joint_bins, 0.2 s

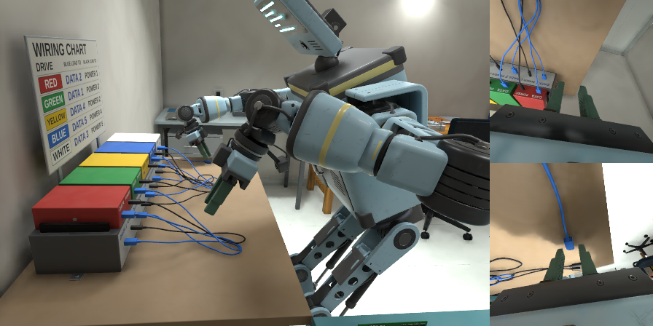R joints 97 55 -79 76 97 -106 -144, 465 -404 834, -48 13 -87, -25 -97 0, 28. L joints 103 87 -65 131 76 -78 45, 451 391 1003, 49 1 -87, 0 100 1, 28. Torso joints 402. Base. Camera 458 948 1288, -11 -93 -34, -99 10 5

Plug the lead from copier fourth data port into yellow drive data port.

128 127 128 127 128 128 128 64 128 128 128 128 128 128 128 64 128 128 128 128
